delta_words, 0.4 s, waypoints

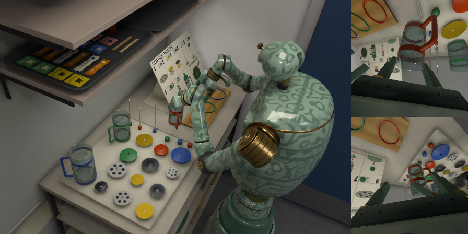R 166 936 1215, -49 86 -11, 22 0 -97, 110. L 68 956 1172, -32 74 59, -88 -1 -48, 68. Base. Camera 1165, 4 66 75, 100 -6 0

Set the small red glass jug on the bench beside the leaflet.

R right 0 L left 23 down 33 away 75 tipaway 0 close 6 B500500500
